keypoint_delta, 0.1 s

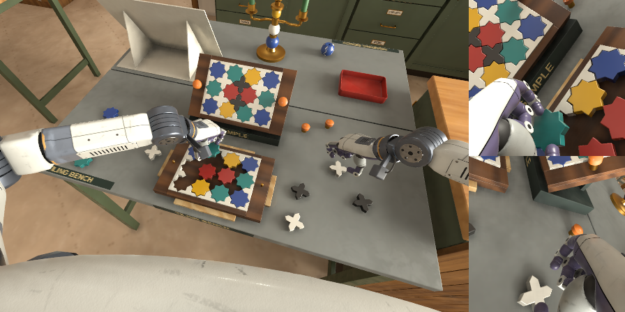R 315 593 352, 0 100 0, -62 0 78, 29, tips 16 17 107, 16 77 108, 6 44 74, -10 40 66, -21 39 60. L -72 584 396, 0 100 0, -66 0 -75, 26, tips 16 -19 107, 16 -75 108, 6 -45 63, -10 -43 56, -22 -42 51. Head 8 57. Camera 630, 0 84 54, 100 0 0

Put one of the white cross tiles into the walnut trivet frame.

R507514501502500500503500500t500500500i500500500m500500500r500500499l500500500 L507510496510500511490500489t501482494i503518492m500501500r499500500l501500500
